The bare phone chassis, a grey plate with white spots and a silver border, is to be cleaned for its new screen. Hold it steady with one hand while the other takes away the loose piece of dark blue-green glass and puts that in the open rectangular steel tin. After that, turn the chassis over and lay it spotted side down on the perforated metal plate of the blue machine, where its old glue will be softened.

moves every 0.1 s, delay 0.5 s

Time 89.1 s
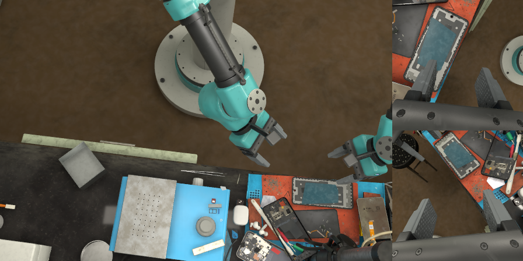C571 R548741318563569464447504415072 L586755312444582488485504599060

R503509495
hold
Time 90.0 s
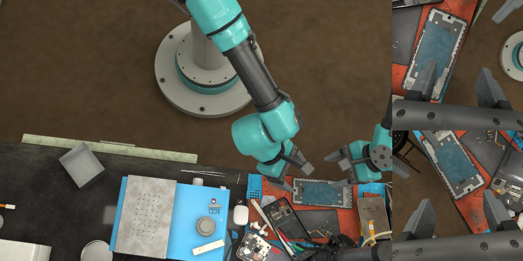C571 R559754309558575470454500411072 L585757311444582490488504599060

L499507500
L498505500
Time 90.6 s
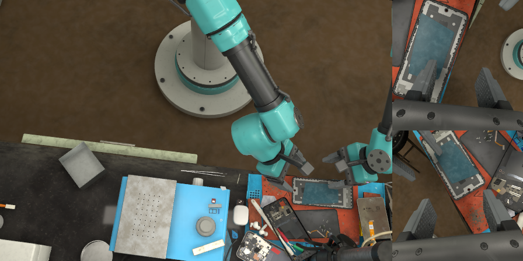C571 R559754309558575470454500411072 L585763312443582491491504599060

L495504503501510501500
L494504504501512501500
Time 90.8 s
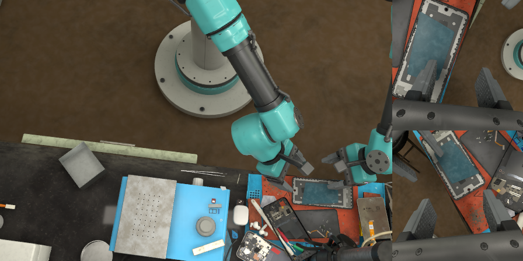C571 R559754309558575470454500411072 L585764312444582491490505599060

L493504504501514500500
L493504504501514500500
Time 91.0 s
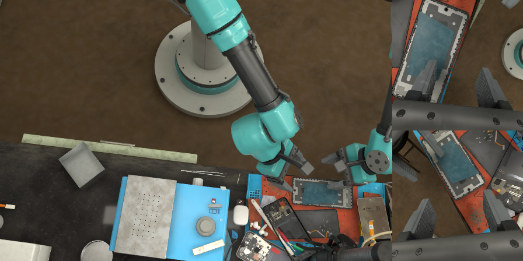C571 R559754309558575470454500411072 L585764312443582492492505600060

L494504503502514500500
L494504503502514500500
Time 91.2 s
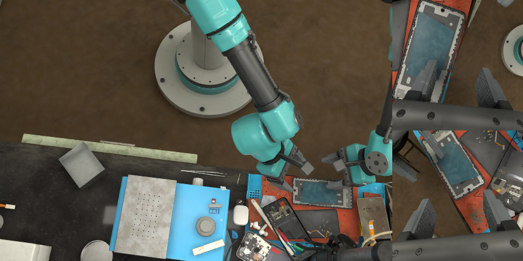C571 R559754309558575470454500411072 L584764312443582495499505600060

R500501500500500500494 L493504503502514500500
R501502499 L494504503501511500500
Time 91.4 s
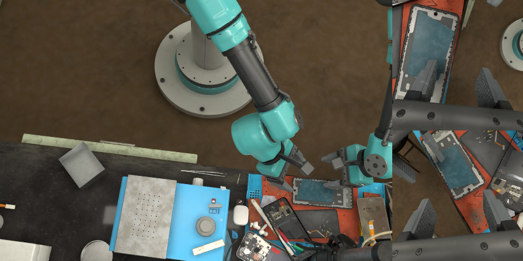C571 R559754309558575470454500411072 L583764312443582501509506599060

R502503499 L495503502501508500500
R503503499 L497500502
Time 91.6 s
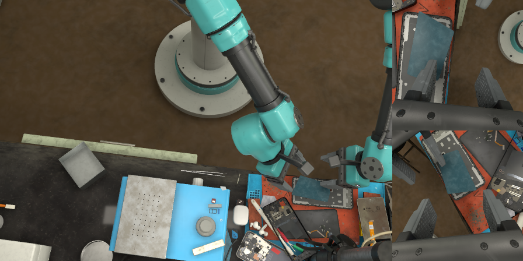C571 R559754309558575470454500411072 L582764313443582507519505598060

R503503499 L498497500502501501525
R503503500 L501495493502497501500
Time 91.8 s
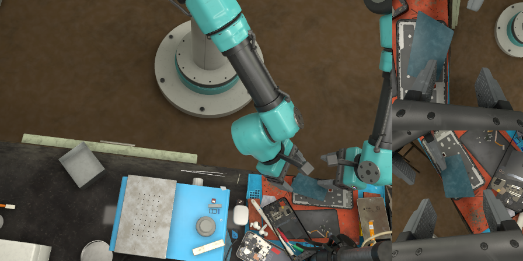C571 R559754309558575470454500411066 L581764313444582512529505596060

R503503500 L504494485501492501500
R504503499 L506495479501488501500
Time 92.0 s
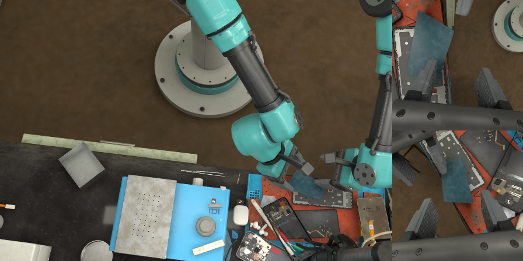C571 R560755308558575470454500411066 L580764314445582515534505594060

R504504499501501501500 L506497476502486501500
R503504499 L505499476502486501500
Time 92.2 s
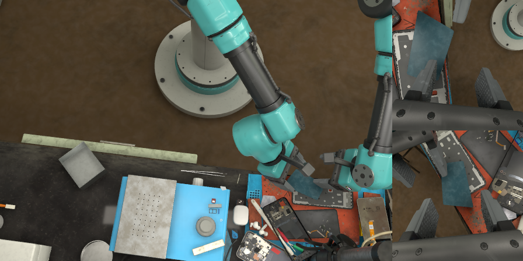C571 R560755308558575470454500411066 L580763314445582517535505593061

R503503499 L505500479501488501500
R503503499 L503505486500492501500
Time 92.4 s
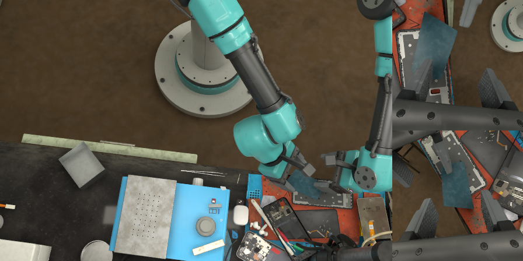C571 R561756308558575470454500411066 L580762311444581514530504595080

R503503500 L502508494500496501460
R502503500 L501508498500499500460
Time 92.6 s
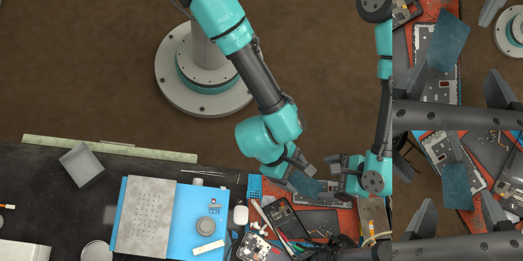C571 R562757308558576470454500411066 L582761305442581510520503598085

R502502499 L500506500500500500460
L500503500500500500490
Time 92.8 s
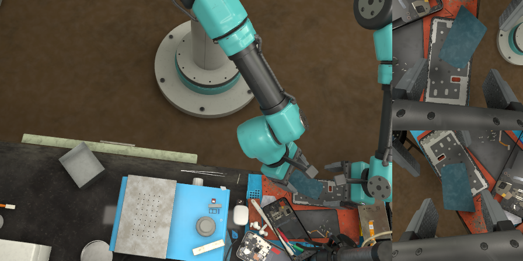C571 R562757308558576470453500412066 L583761301440580505511502599085

L500503500500500500490
L500503500500500500490
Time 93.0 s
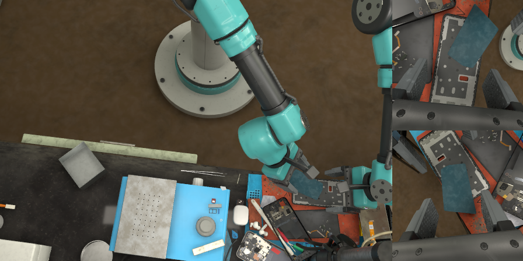C571 R563758308558576470453500412066 L584763299440580503507502600080

hold
hold
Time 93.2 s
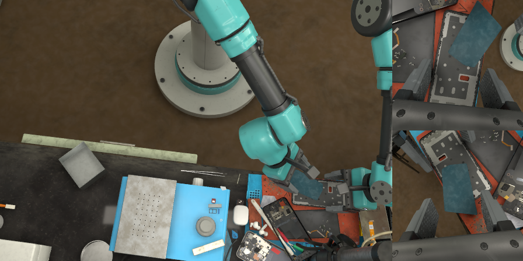C571 R563759308558576470453500412066 L584764299440580503507502600074

hold
hold
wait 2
